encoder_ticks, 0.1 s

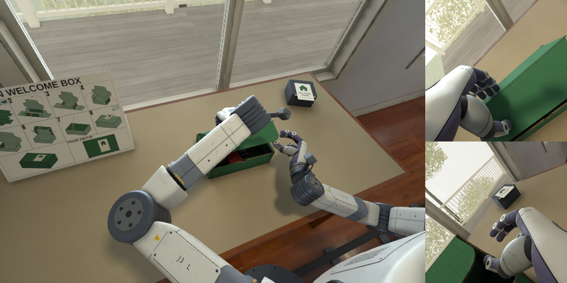R joints 16 18 -53 119 -52 -89 147, 534 -98 141, 93 26 -25, 27 -96 0, 32, tips 15 23 124, 24 70 125, 6 70 125, -10 40 65, -21 39 59. L joints 72 34 -66 110 50 -89 57, 562 81 196, -3 0 -100, -98 18 3, 53, tips 15 -13 124, 21 -81 125, 4 -80 125, -12 -81 122, -28 -83 109. Torso joints 661. Base. Camera 178 357 775, 52 -28 -80, -37 -93 9
2228,2248,1442,3406,1457,1034,3724,32,15,23,124,24,70,125,6,70,125,-10,40,65,-21,39,59,2871,2430,1296,3296,2615,1037,2696,53,15,-13,124,21,-81,125,4,-80,125,-12,-81,122,-28,-83,109,661,0,0,2048

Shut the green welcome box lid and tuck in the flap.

2227,2328,1456,3466,1549,1070,3652,31,15,24,125,24,71,125,6,71,125,-10,40,65,-21,39,59,2871,2430,1296,3295,2615,1037,2695,52,15,-13,124,21,-80,125,4,-80,125,-13,-81,122,-28,-83,109,660,0,0,2048
